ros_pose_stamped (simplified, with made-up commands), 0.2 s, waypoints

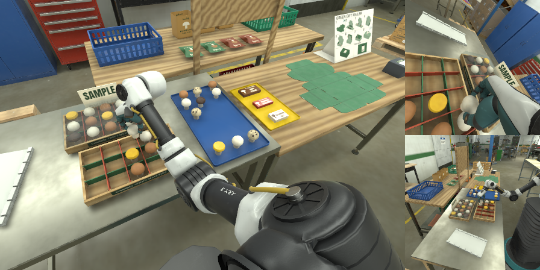R 603 -224 954, -1 0 -100, 86 51 -1, 25, tips 15 18 124, 15 72 125, 6 45 67, -10 41 59, -21 40 54. Base. Head -43 46. Camera 63 -59 1471, 49 -47 -73, -68 -73 2
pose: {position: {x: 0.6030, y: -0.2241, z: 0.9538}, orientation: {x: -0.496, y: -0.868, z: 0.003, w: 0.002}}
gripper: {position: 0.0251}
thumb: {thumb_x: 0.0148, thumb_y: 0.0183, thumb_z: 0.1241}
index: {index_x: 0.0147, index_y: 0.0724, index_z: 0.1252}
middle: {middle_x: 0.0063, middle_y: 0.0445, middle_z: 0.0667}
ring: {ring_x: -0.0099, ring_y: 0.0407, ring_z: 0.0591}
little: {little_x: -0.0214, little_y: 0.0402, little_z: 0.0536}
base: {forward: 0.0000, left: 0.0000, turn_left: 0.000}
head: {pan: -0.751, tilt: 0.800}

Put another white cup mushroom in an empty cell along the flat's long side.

pose: {position: {x: 0.6213, y: -0.1751, z: 0.9540}, orientation: {x: -0.454, y: -0.891, z: 0.003, w: 0.003}}
gripper: {position: 0.0103}
thumb: {thumb_x: 0.0149, thumb_y: 0.0238, thumb_z: 0.1234}
index: {index_x: 0.0153, index_y: 0.0673, index_z: 0.1245}
middle: {middle_x: 0.0063, middle_y: 0.0446, middle_z: 0.0667}
ring: {ring_x: -0.0101, ring_y: 0.0405, ring_z: 0.0596}
little: {little_x: -0.0209, little_y: 0.0397, little_z: 0.0541}
head: {pan: -0.748, tilt: 0.800}
